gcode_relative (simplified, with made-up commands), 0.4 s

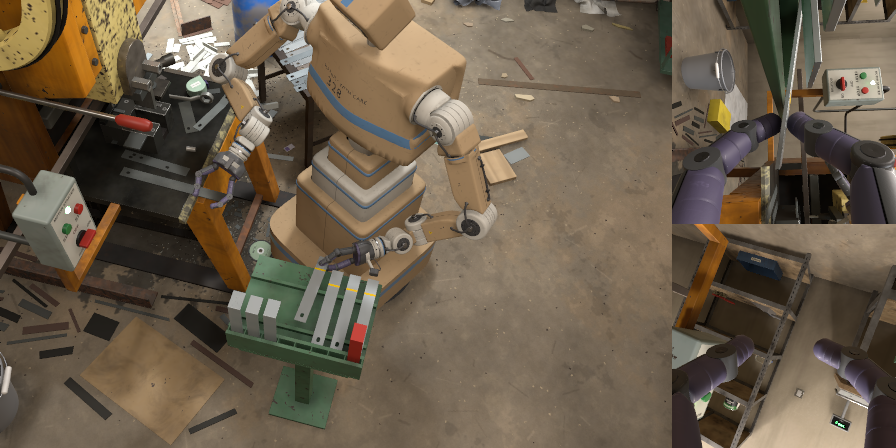R 533 -118 106, 90 13 -41, -28 90 -33, 42, tips 0 -30 146, 0 29 146. L 391 221 0, 92 -39 0, 0 0 100, 3, tips 0 10 146, 0 -9 147. Base. Camera 1111 885 1655, -42 -37 -83, -71 70 5

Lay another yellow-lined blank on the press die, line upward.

T2 G91 G1 X-0.2 Y0.1 Z3.5 A0.0 B0.0 C0.0 S0.0
T2 M100 (thumb) 0.0 -15.6 -8.5
T2 M100 (index) 0.0 22.9 -14.2
